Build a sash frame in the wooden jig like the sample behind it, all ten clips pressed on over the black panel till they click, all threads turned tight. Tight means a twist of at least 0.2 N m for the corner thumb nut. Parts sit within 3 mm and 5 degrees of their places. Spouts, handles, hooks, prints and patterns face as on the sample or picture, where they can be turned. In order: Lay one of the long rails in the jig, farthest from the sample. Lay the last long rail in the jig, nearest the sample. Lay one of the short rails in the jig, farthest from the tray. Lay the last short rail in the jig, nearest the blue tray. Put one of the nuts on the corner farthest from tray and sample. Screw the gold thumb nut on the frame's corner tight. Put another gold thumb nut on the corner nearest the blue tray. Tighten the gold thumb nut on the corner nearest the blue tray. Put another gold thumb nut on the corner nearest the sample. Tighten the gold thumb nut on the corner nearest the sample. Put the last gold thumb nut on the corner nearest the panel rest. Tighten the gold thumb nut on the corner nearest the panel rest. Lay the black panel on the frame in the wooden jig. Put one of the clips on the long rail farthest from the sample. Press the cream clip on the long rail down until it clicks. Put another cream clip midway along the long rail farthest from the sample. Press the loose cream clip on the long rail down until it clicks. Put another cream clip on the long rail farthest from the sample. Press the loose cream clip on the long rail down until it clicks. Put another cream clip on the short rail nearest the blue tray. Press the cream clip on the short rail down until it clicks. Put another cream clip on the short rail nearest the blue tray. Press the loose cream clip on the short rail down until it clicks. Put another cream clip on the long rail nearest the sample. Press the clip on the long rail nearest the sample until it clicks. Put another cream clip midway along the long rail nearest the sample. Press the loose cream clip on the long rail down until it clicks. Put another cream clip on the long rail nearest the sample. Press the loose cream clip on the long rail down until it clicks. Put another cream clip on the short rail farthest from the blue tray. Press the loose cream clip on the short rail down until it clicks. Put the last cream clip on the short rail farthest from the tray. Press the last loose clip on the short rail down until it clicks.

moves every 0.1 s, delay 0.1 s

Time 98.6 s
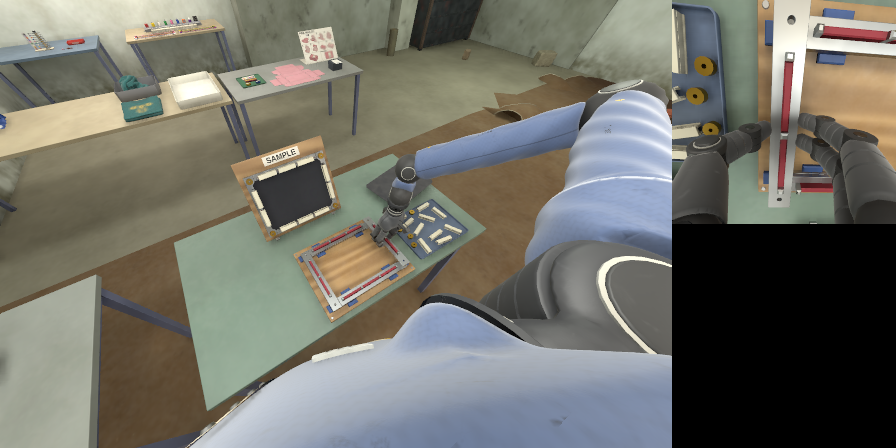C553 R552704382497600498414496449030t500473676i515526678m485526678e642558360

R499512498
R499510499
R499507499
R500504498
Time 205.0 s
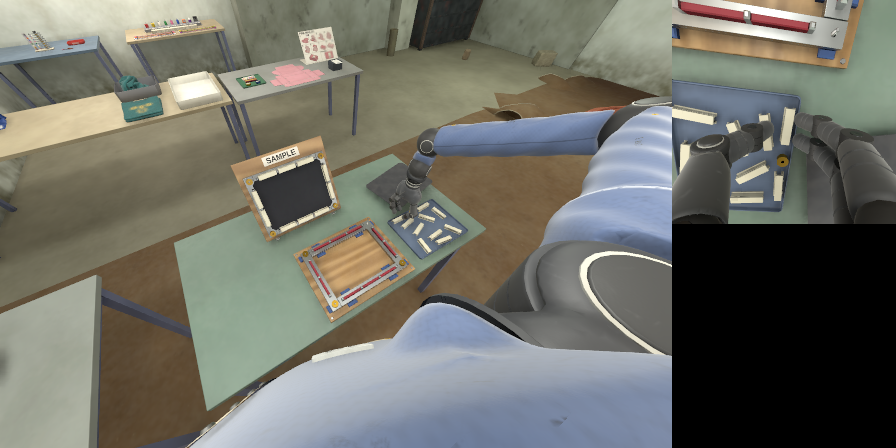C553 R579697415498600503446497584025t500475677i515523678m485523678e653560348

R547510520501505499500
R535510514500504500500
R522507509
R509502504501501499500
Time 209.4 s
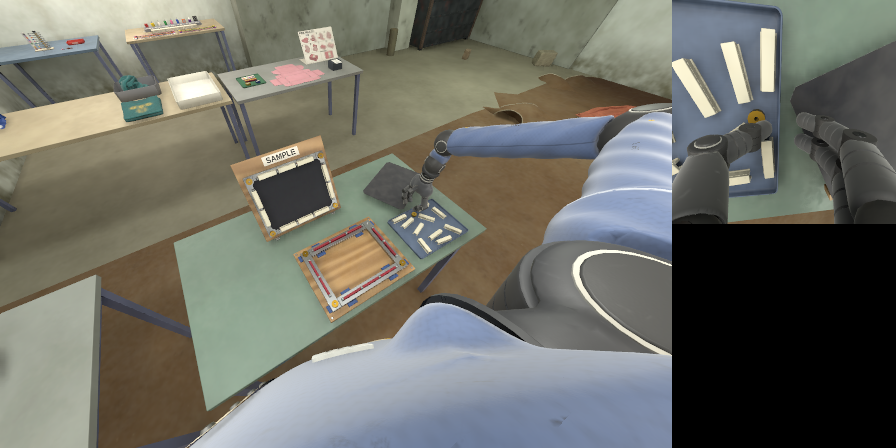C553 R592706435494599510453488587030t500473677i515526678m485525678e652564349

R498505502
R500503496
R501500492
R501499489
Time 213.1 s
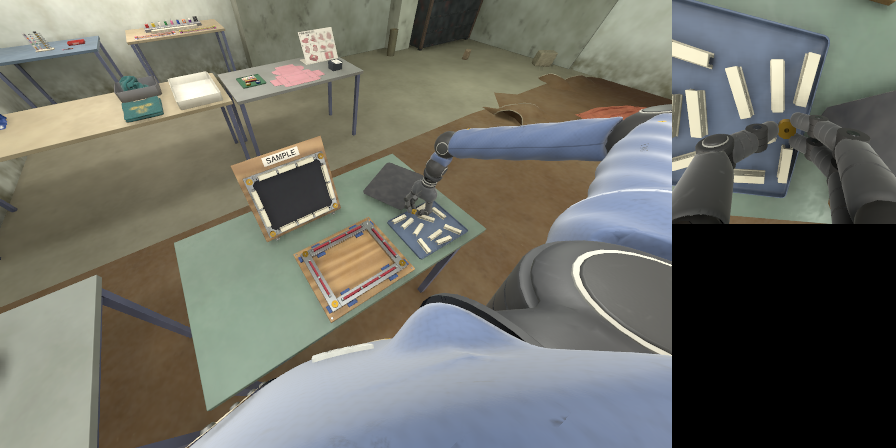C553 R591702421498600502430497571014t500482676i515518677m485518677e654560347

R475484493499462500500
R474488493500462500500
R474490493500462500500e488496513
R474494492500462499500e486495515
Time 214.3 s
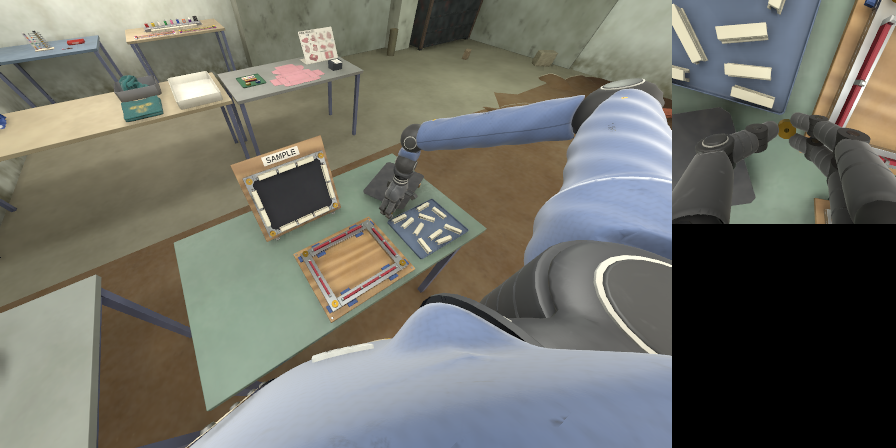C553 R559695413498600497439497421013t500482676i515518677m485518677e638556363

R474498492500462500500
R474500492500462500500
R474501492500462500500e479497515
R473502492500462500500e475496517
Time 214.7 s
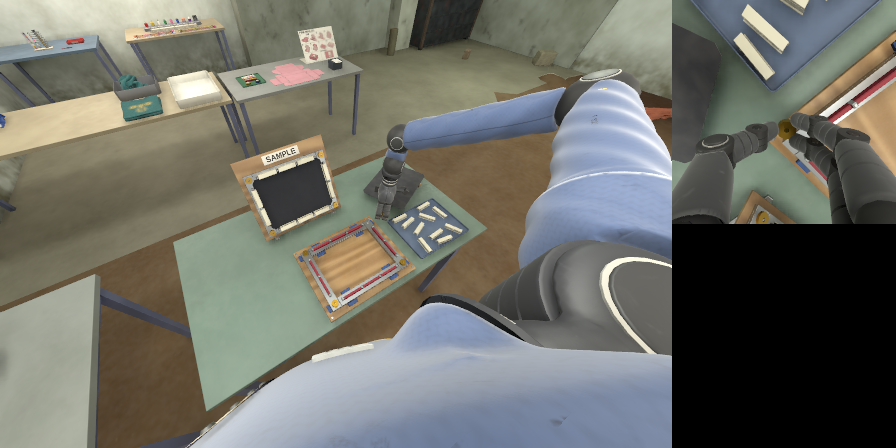C553 R548696411500600496490496401013t500482676i515518677m485518677e630555369

R473503492500462500500
R475504491500463500500
R477503492501466500500
R482501494501474500500
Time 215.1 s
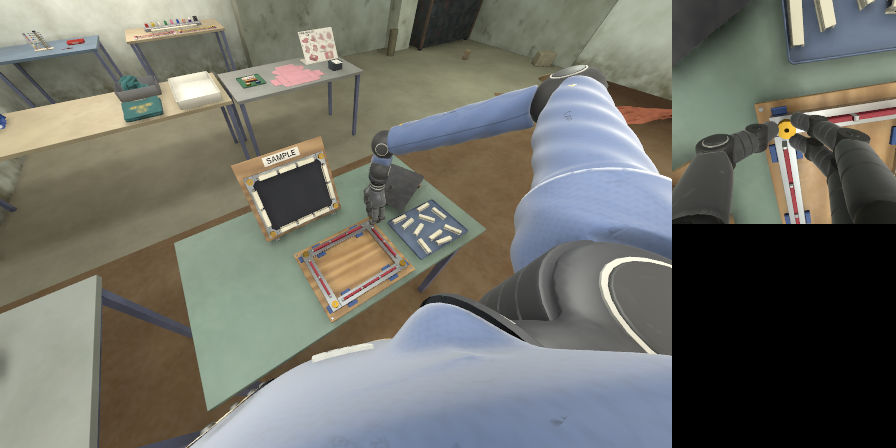C553 R538699408502600497544496410013t500482676i515518677m485518677e621556375

R489500496500483500500e488497507
R495499498500492500500e493498504
hold
hold
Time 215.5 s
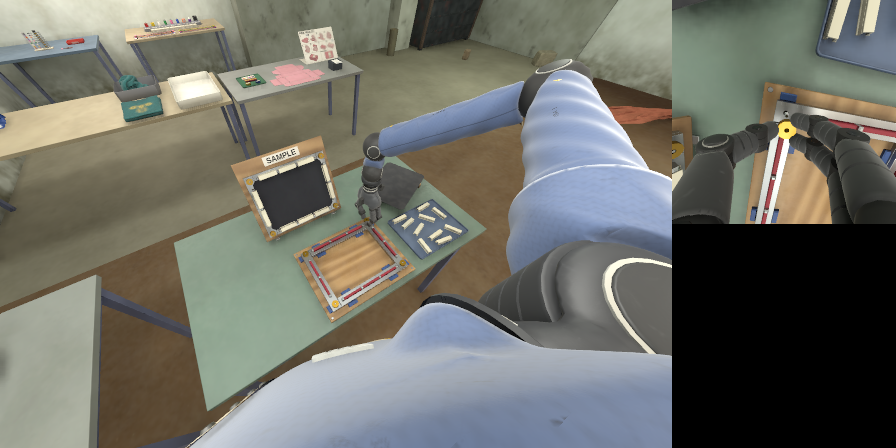C553 R534699407503600497562496422013t500482676i515518677m485518677e618554377

hold
R501499500
R503501501499500500500
R505502502
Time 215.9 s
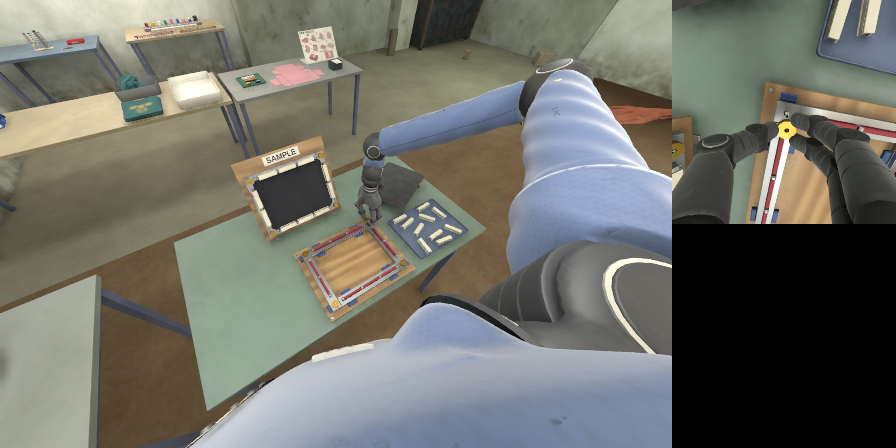C553 R534700407502600497562496422013t500482676i515518677m485518677e618554377

R505503502
R503504501
R501505500
R500504499
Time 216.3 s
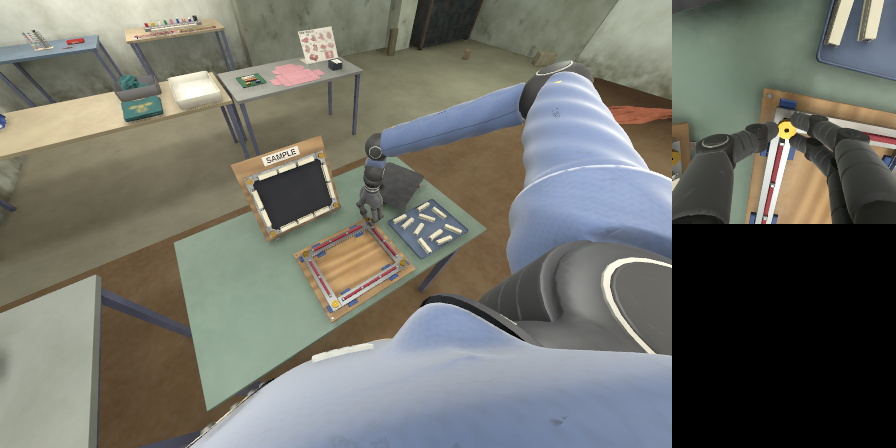C553 R536702409502600496562496422013t500482676i515518677m485518677e618555377

R500503498
hold
Rt500506498i500497499m500494498
hold
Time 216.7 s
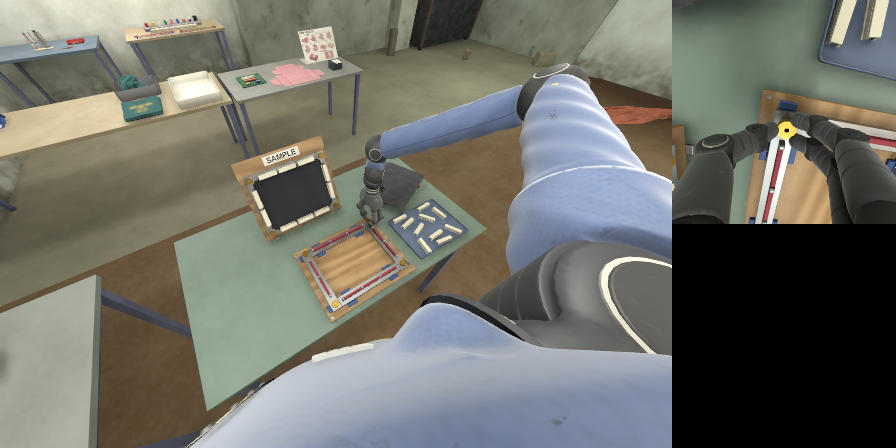C553 R536703409502600496562496422013t500482676i515518677m485518677e618556377

hold
R499501499
R499504499500501500500
R500504499500507500500
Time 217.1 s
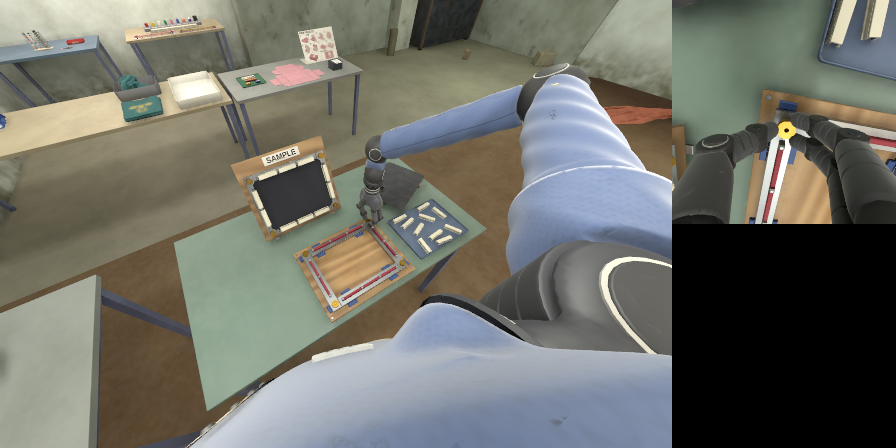C553 R536704409502600496562496422014t500481676i515518677m485518677e617557377

R500501499500514500500
R500499499500517500500
R500500499500516500500t500505498m500495498
R500499499500510500500t500502500i500499500m500498500
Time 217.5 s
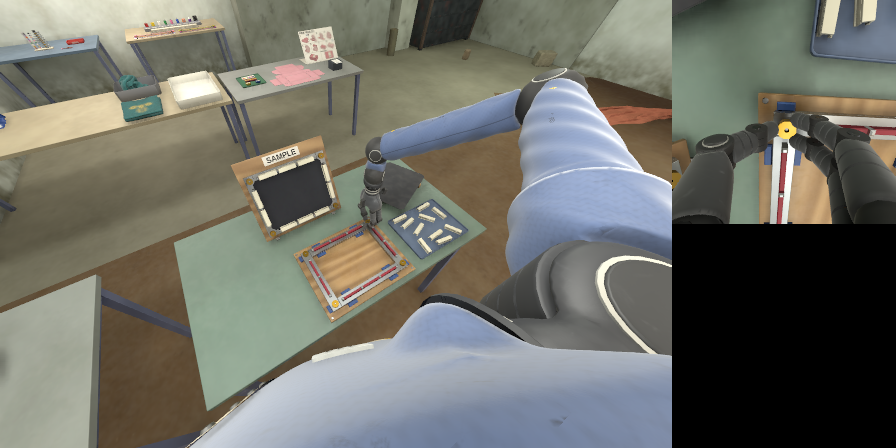C553 R536705409502600496546495411014t500481676i515518677m485518677e618559377

R500498499500504500500t500499500i500501500m500501500
Rt500498500i500502500m500502500
R499497499t500497500i500504500m500503500
R499492499t500496500i500505500m500504500
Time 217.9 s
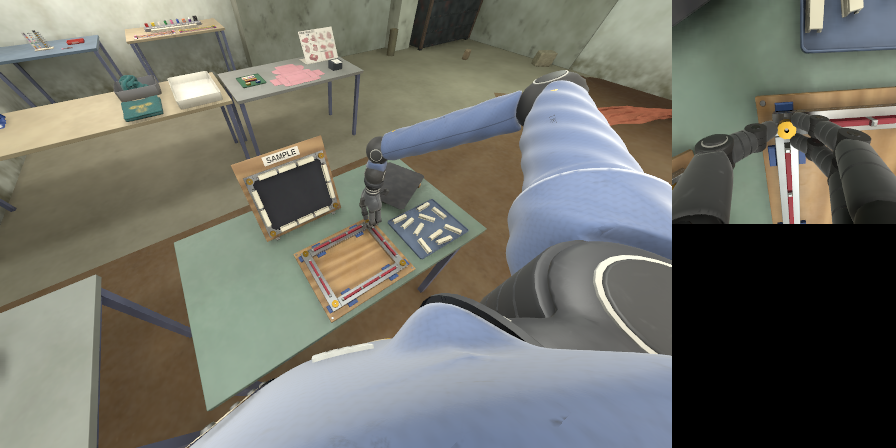C553 R537705409501600495540495409018t500479676i515519677m485520678e619559376

R499487498501502500500t500487500i500514500m500513500e502494499
R499486498501513500500t500484500i500516500m500516500e504495498
R499489497500525500500e507500496
R499494497500535500500t500493500e508508495
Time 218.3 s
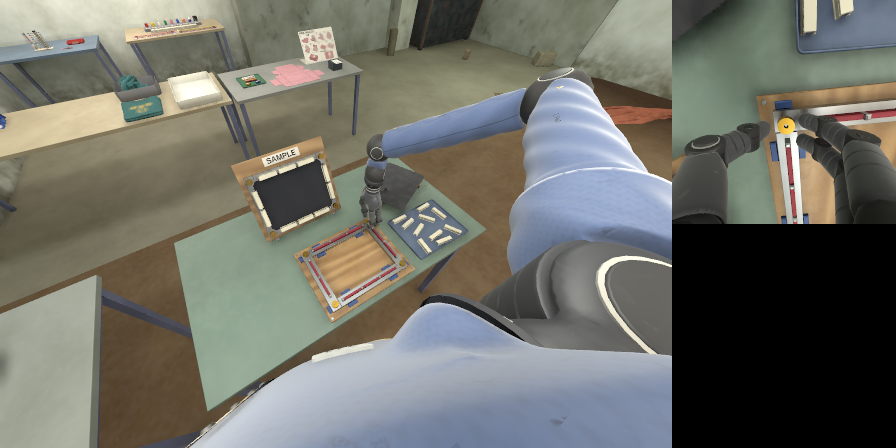C553 R536701409501600496528496404046t500465676i515534677m485534678e621557375

R499497497500542500500e508507495
R499500496500546500500
R498498497500546500500
R498498496500547500500e507508495
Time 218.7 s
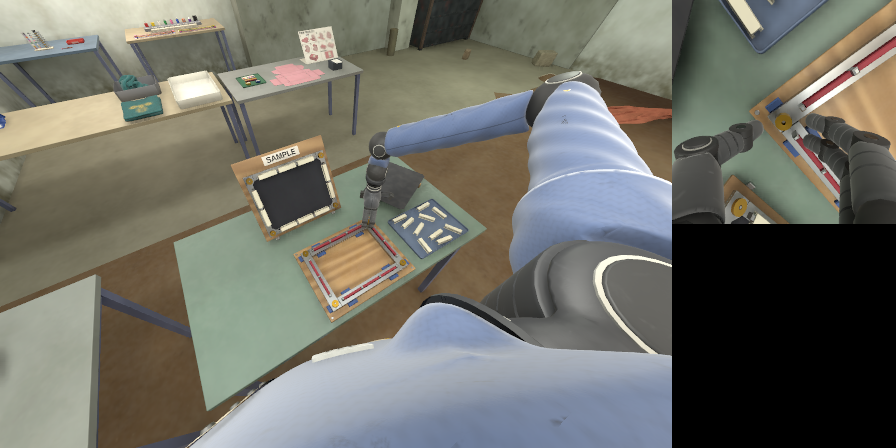C553 R536700408499600497467496406054t500461676i515537677m485538678e624560373

R499499495500546500500i500500501e505507496
R498499496500547500500e505508496
R499499497500546500500e505508496
R498499497500547500500
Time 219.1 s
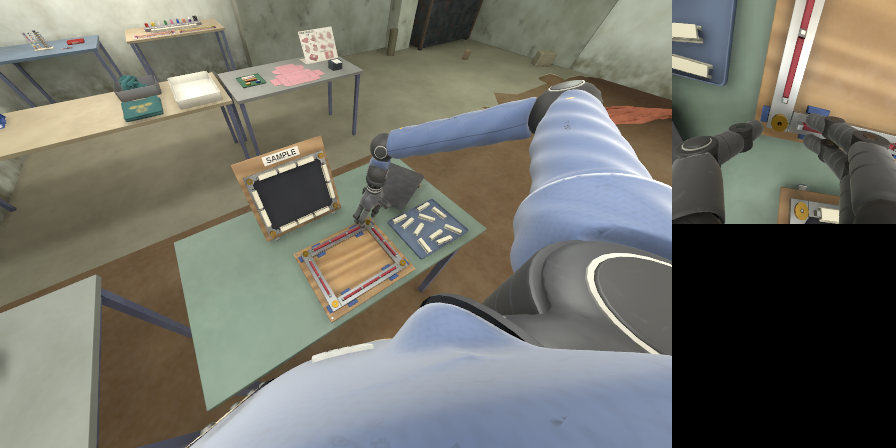C553 R535700407497600498415497448054t500461676i515538678m485538678e626563371

R498498497500547499500
R498499496500546499500
R498499496500546500500e502506498
R499499496500547500500e500505499
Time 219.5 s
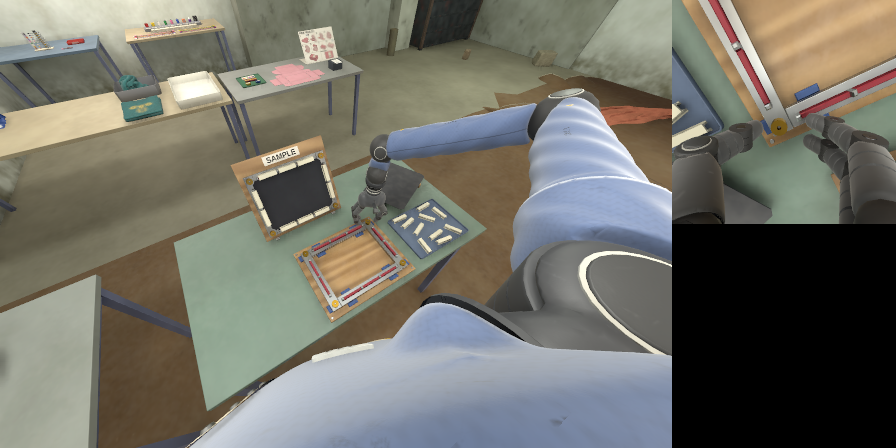C553 R535700406498600500401498514054t500461676i515538678m485538678e627566370

R498498497500546500500e500506499
R498498496499546500500
R499499496499546500500
R498499496499546500500e500507499
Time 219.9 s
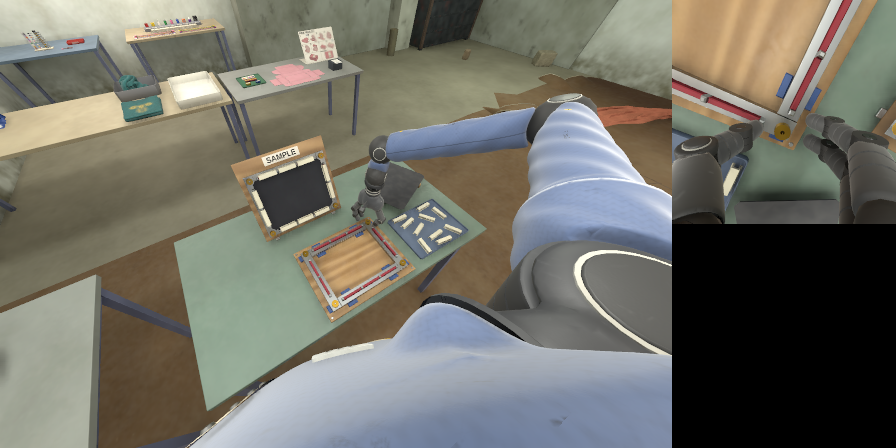C553 R534700405499600500433499574054t500461676i515538678m485538678e627569370

R498499497499545500500e499504500
R498498497499539500500
R497499497499531500500
R490502497500519500500
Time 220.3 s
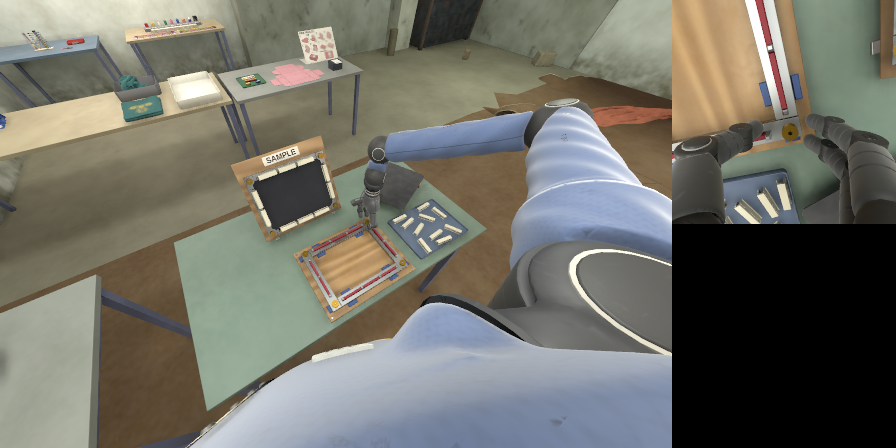C553 R534701404499600499487500599054t500461676i515538678m485538678e627571370

R482505496
R481509489
R487510484
R502506488
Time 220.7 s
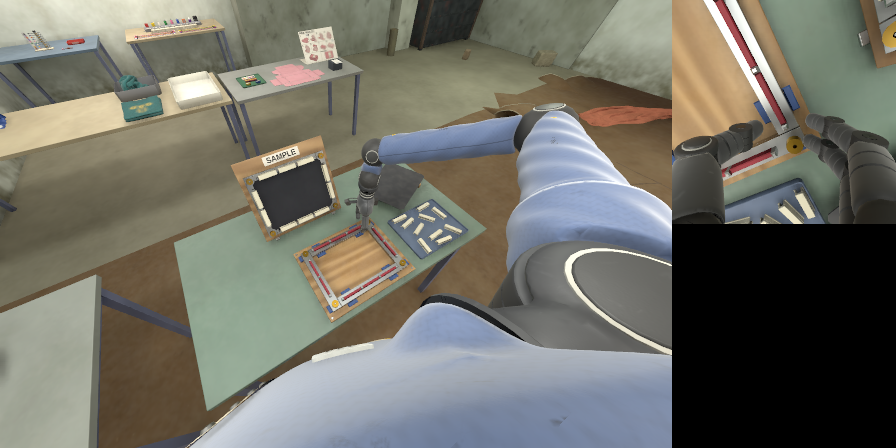C553 R528704401500600500499500600054t500461676i515538678m485538678e622575372

R516500495
R524498499500500500500e518493490
R529499499m500496500
R529499500m500488499
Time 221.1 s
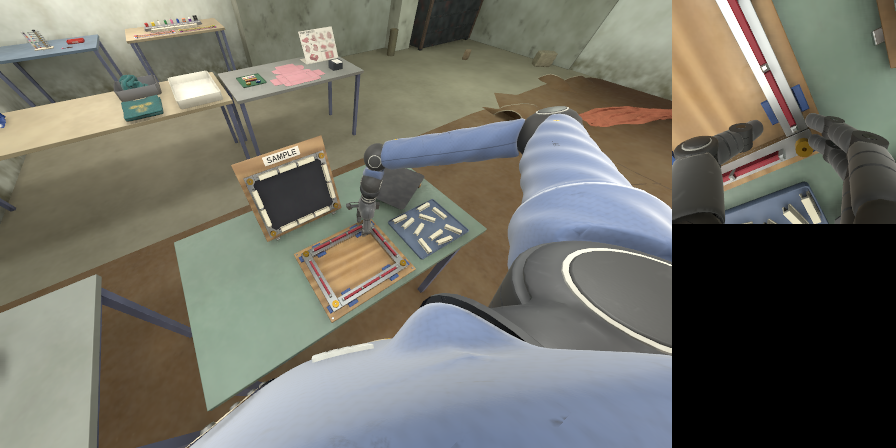C553 R534705400499600500497500600060t500461676i515538678m485549679e629573368

R524499502m500485499
R514497507m500488498
R498495511i500490499m500498500
R475492507i500490498m500502500
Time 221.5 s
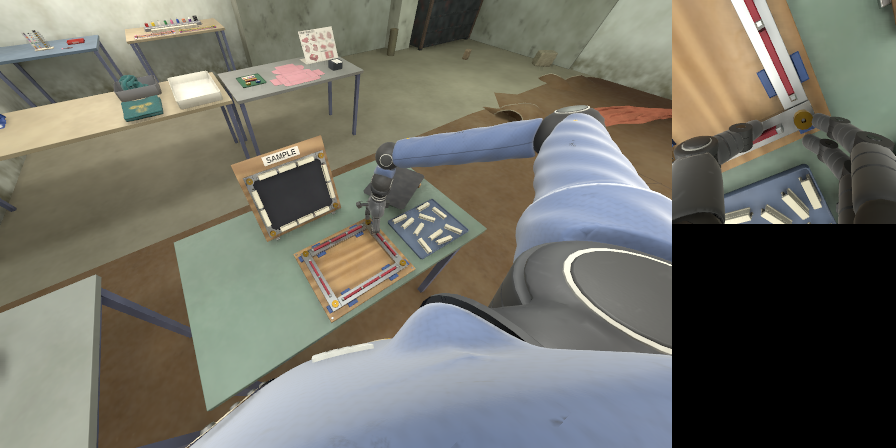C553 R540704403499600500498500600054t500461676i515542679m485534677e631572367

R459492498i500495499m500504501
R464499488i500500499e476504515
R481506484i500502500e489505506
R502505488e504503497
